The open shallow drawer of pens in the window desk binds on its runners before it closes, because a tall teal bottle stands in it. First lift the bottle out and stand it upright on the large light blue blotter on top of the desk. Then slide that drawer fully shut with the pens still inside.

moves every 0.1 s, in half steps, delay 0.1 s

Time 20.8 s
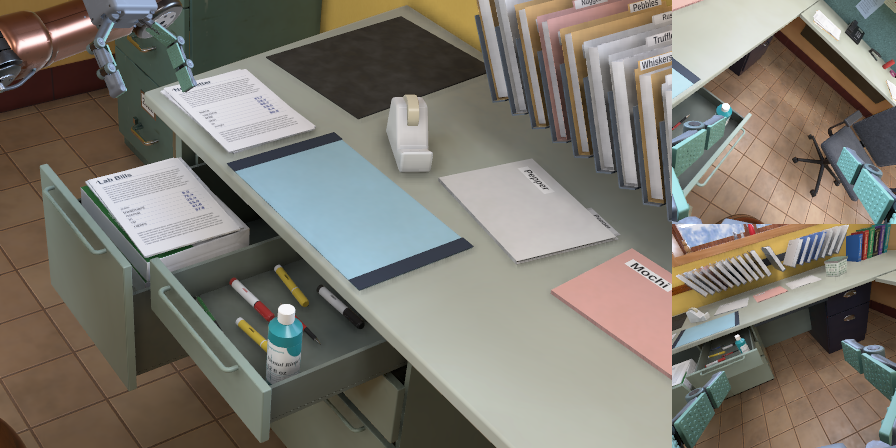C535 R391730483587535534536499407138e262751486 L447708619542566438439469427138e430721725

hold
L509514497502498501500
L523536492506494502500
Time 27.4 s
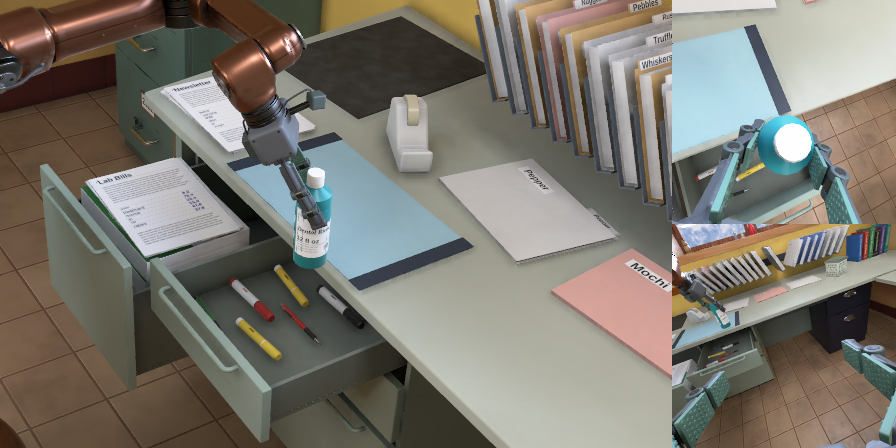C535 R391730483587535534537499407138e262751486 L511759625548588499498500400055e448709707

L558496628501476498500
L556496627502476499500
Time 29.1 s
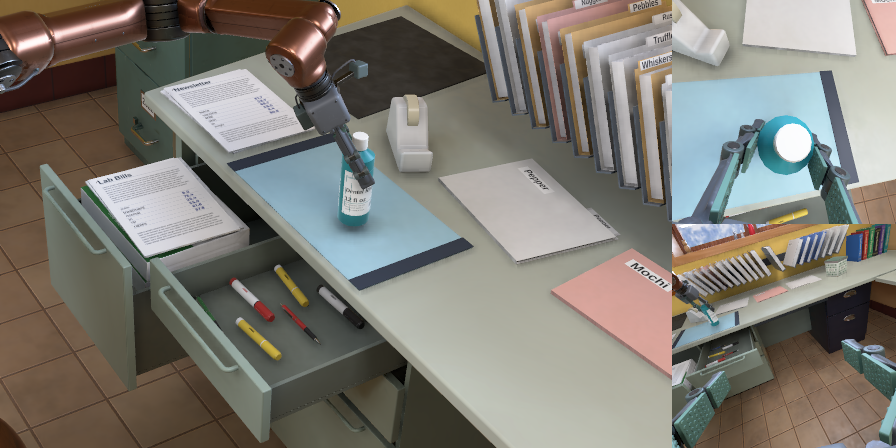C535 R391730483587535534536499407138e262751486 L529766664547588510520500402055e437722718

L498518499
L498510499
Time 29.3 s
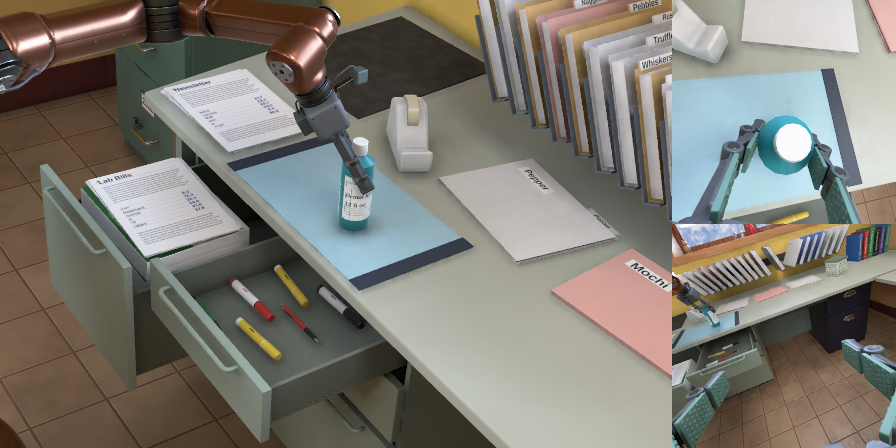C535 R391730483587535534536499407138e262751486 L530769664547588510520500402055e437723718

L498504499
hold
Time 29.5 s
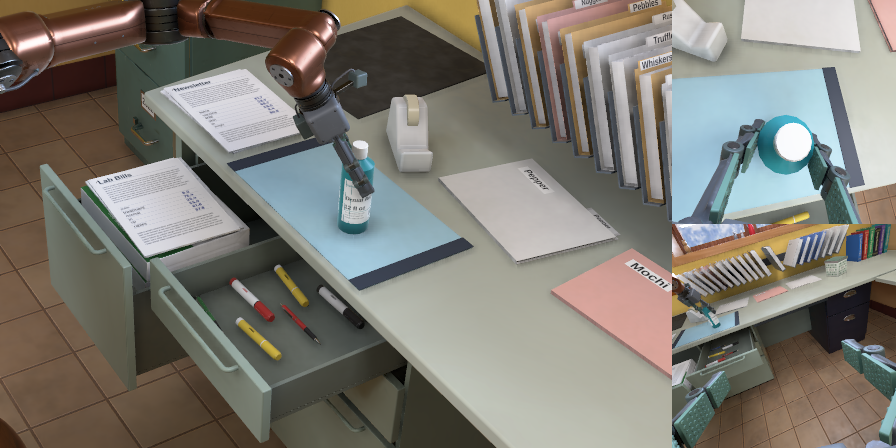C535 R391730483587535534536499407138e262751486 L530770664548587510520500402055e437723719

hold
L498502499499500502531
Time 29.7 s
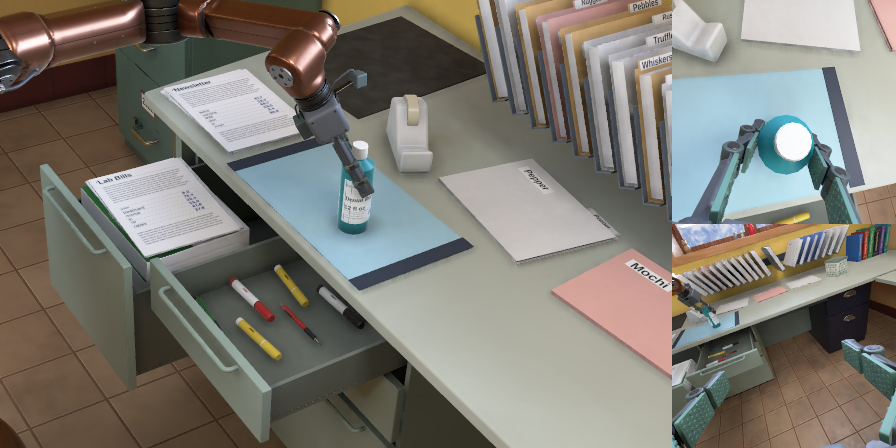C535 R391730483587535534536499407138e262751486 L529770664548587510520500402055e437723718

hold
L500498500
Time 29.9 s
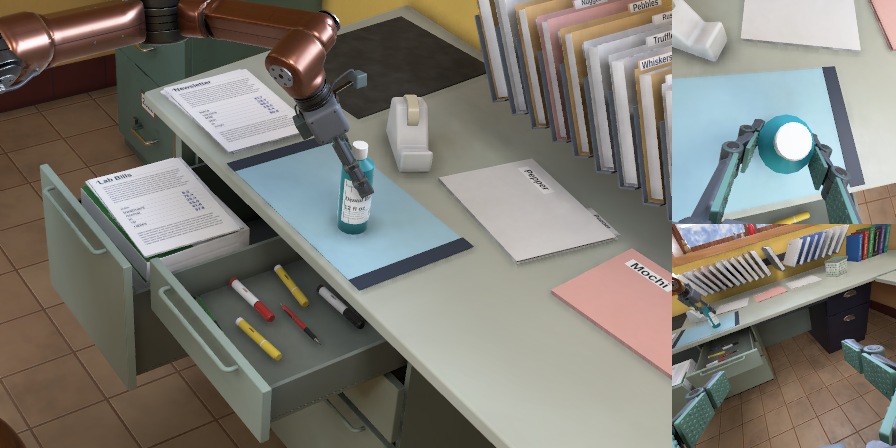C535 R391730483587535534536499407138e262751486 L529770664547588510520500402058e437723718

L498494501
L480492498
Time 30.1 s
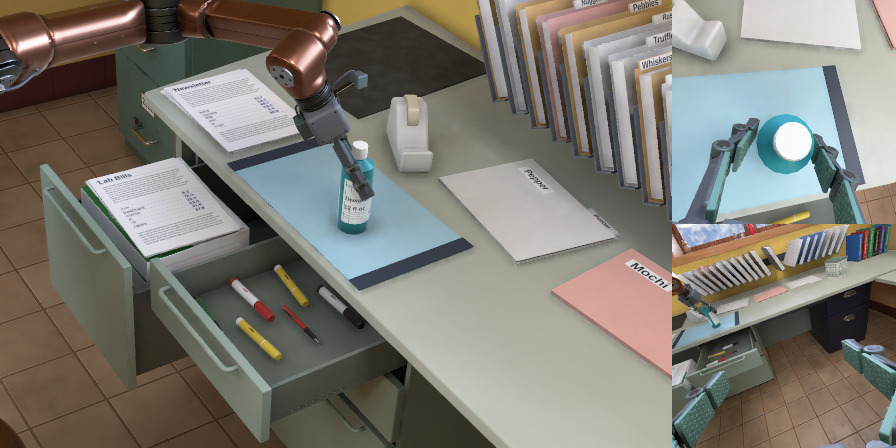C535 R391730483587535534536499407138e262751486 L529770664547588510520500402069e437723718

L455492491
L422490481500498500500
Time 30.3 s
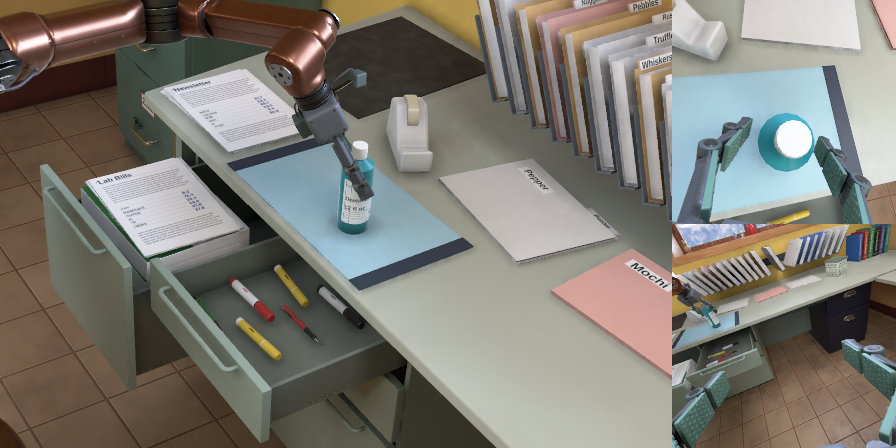C535 R391730483587535534536499407138e262751486 L528770664547588510520500402086e437723719

L400490470500496500460
L386502454500492500460
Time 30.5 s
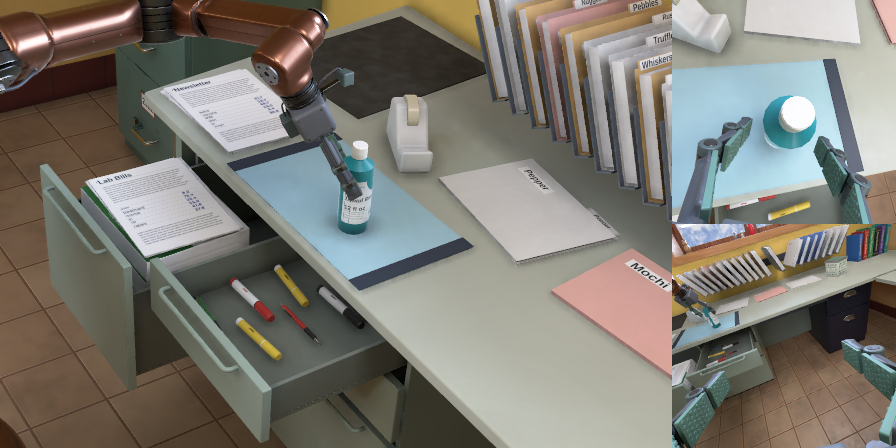C535 R391730483587535534536499407138e262751486 L521769662547588510521500402086e435724720

L384514434498490499460
L391532418498486499460e518490489
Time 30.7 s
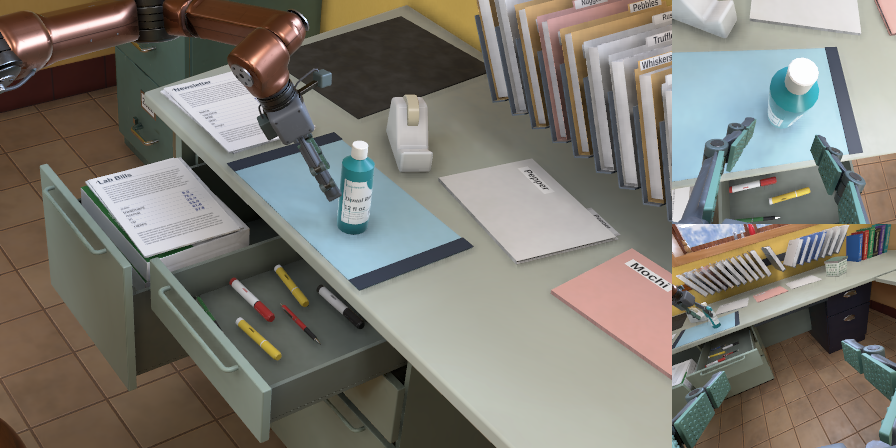C535 R391730483587535534537499407138e262751486 L512769659547587511523500403073e432725722

Re499498502 L399542405498486501460e540484470
L405550399499484502460
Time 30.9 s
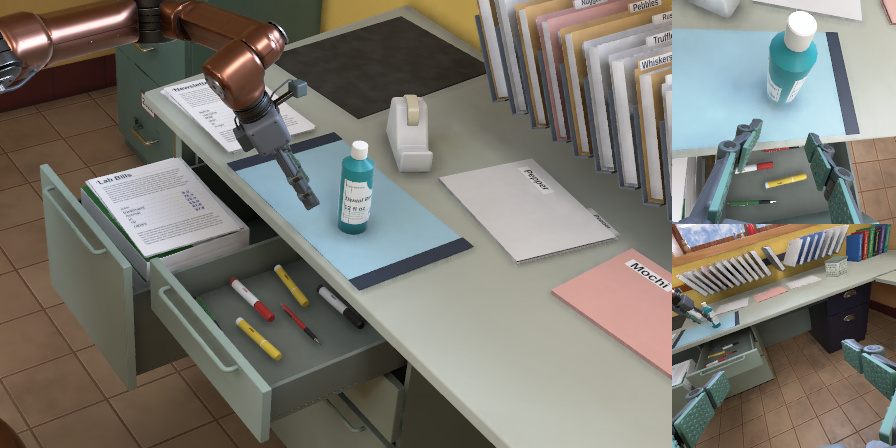C535 R391730483587535534536499407138e262751485 L503771652548587512526499404056e432725722

L408552395498486501460
L407554397498486501460
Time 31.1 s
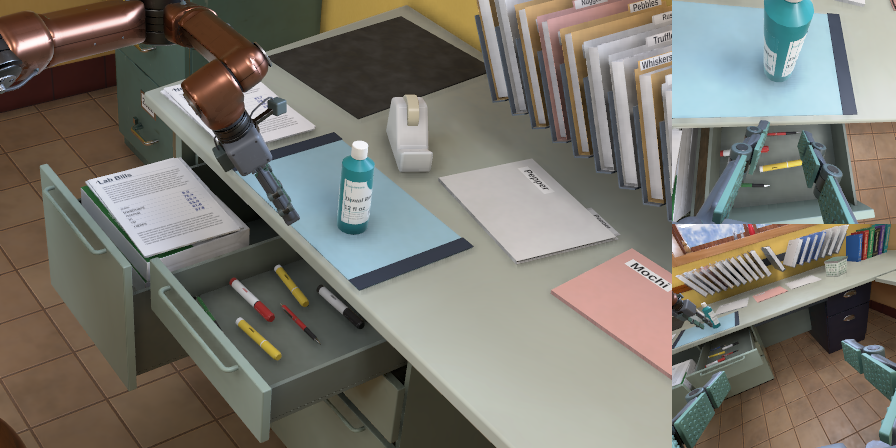C535 R391730483587535534536499407138e262751485 L495775643547587514531499405038e437723718

L411554399498486501467
L422544410498488501500e580440405
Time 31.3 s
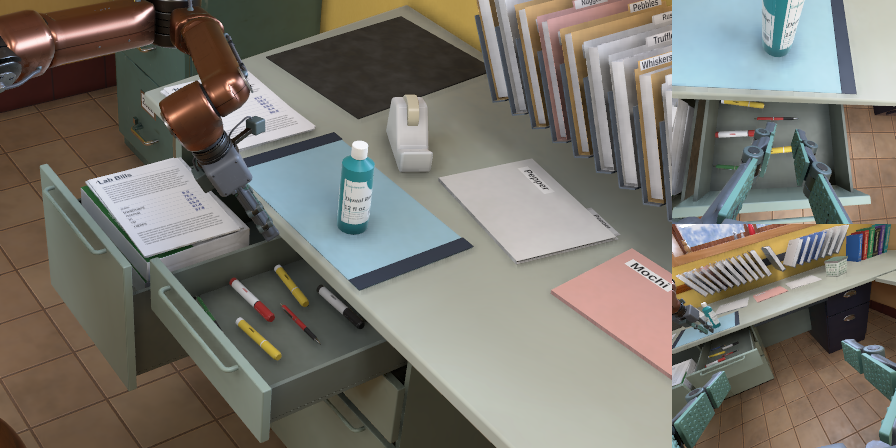C535 R391730483587535534536499407138e262750486 L487780635546587516535498406020e443721713

Re501504498 L436536429498488501500e569442410
L446530442498490501500
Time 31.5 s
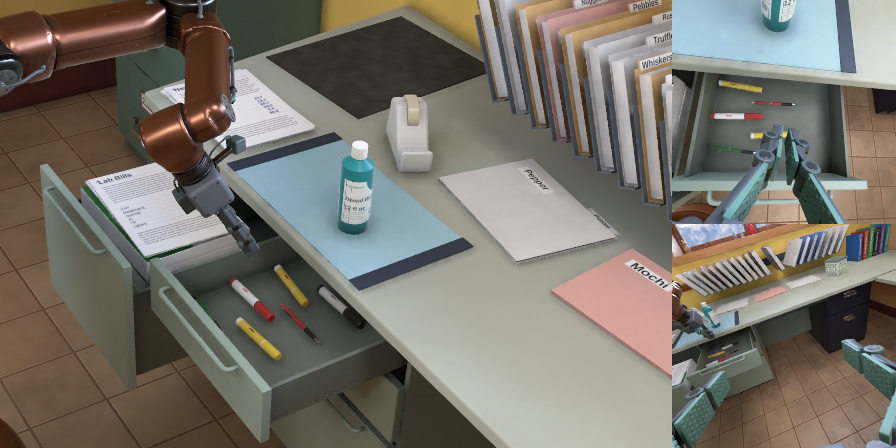C535 R391730483587535534536499407138e262751486 L482783629546587517537498407006e450717704

L447532440498490501500
L438538429497490503500
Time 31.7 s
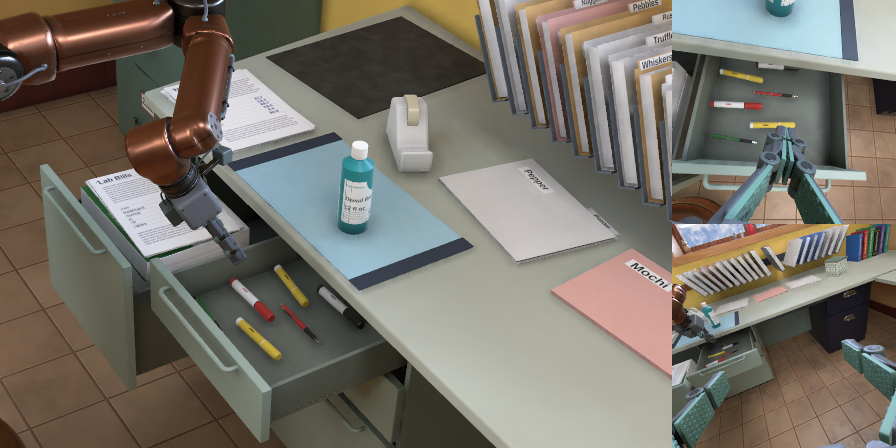C535 R391730483587535534536499407138e262751485 L476786623546587519541498409000e455712697

L427546416498488501500e542630400
L419554407498488501500e539616374
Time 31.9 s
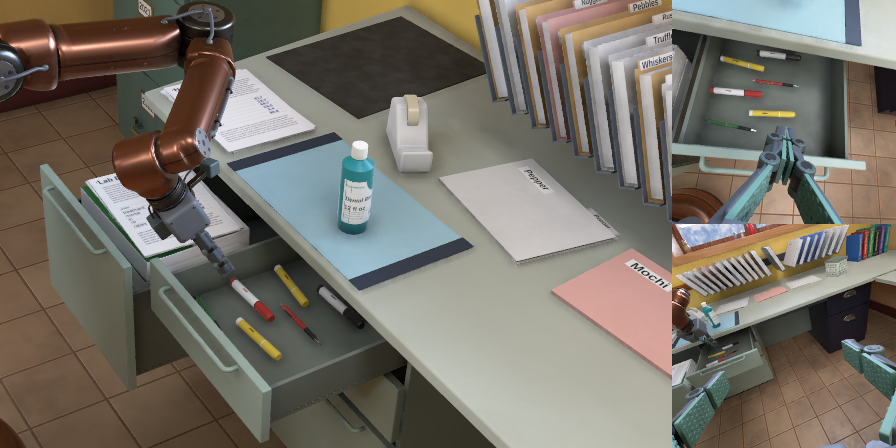C535 R391730483587535534536499407138e262751485 L473789619545587519543498410000e459721691

L418562405499486498500e539590361
L425578415501486496500e531570361
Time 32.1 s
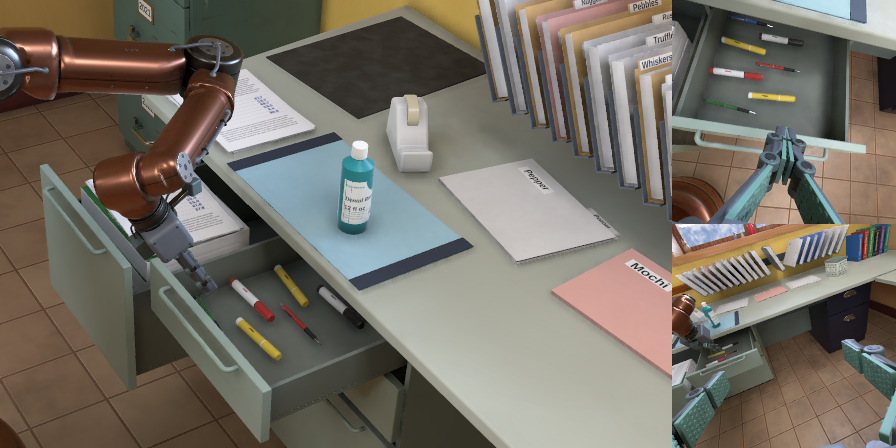C535 R391730483587535534536499407138e262751486 L464794610544587521547497412000e462732682

L439596430502486492500e520558370
L457616454505486489500e510548388
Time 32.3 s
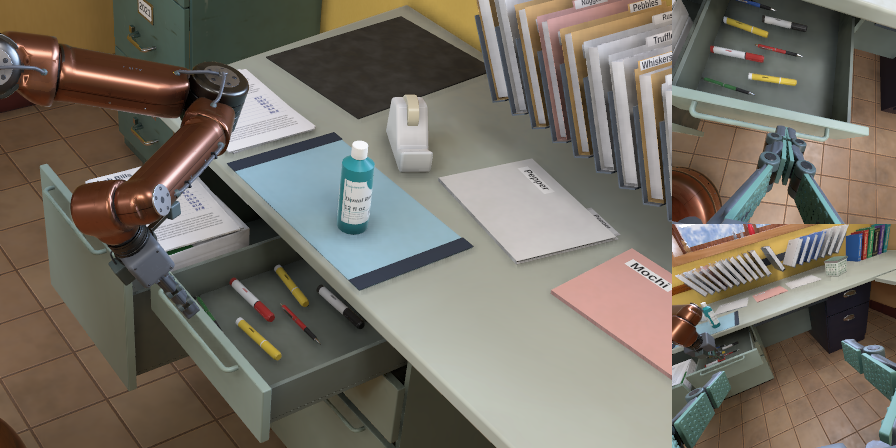C535 R391730483587535534536499407138e262751486 L459799604544587522550497414000e465738669

L476628474505486485500e503536407
L501626498506486485500e499528439
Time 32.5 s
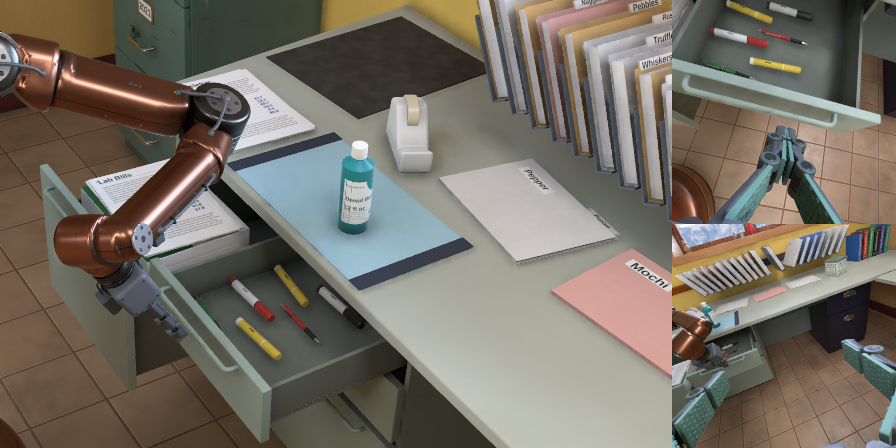C535 R391730483587535534536499407138e262751486 L454811598546584527555496416000e466743659

L523614515504488487500e493526473
L538586528502492492500
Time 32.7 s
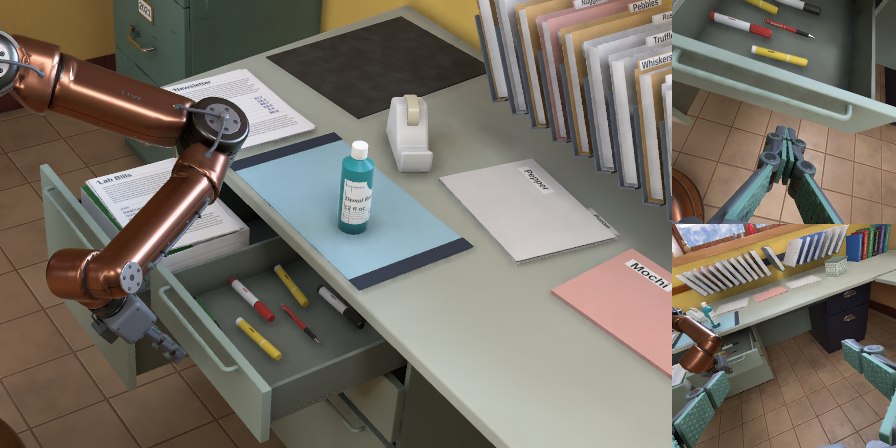C535 R391730483587535534536499407138e262751486 L455821598550581530558495419000e466746651

L541558531501496496500
L531528522501498498500
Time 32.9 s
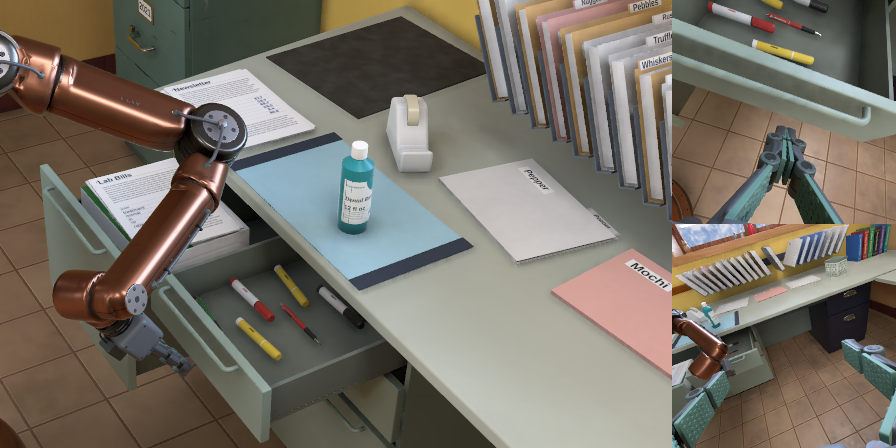C535 R391730483587535534536499407138e262751486 L458829600551580532560494420000e465748651

L515512513
hold
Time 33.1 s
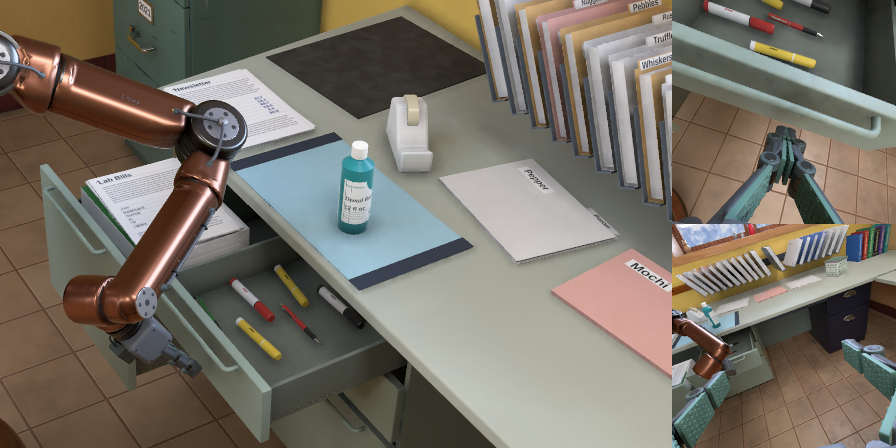C535 R391730483587535534536499407138e262751486 L461831602551579533560494420000e465748653

hold
hold
L501498502
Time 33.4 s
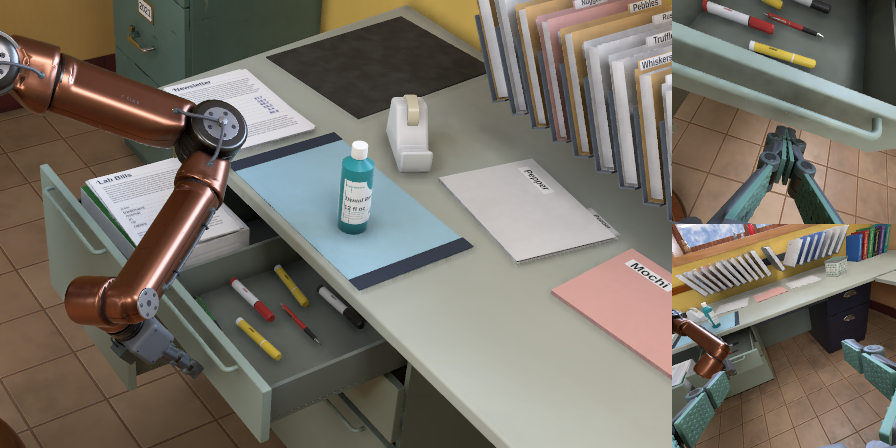C535 R391730483587535534536499407138e262751486 L461831602551579533560494420000e465748653

L516500511
L531500522502500499500
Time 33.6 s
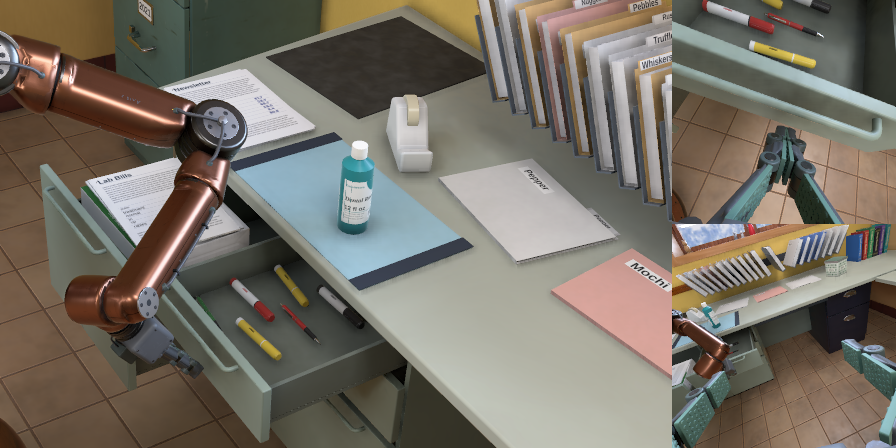C535 R391730483587535534536499407138e262751486 L461831603551580533560494420000e465748653

L549500533503498497500
L557500540506498493500
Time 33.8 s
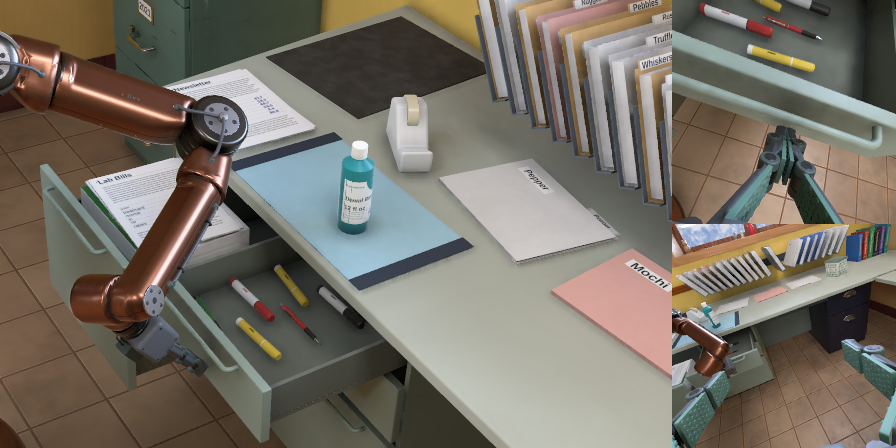C535 R391730483587535534536499407138e262751486 L464832604551579533560494420000e465747655

L568500545511496491500
L583500556517496486500
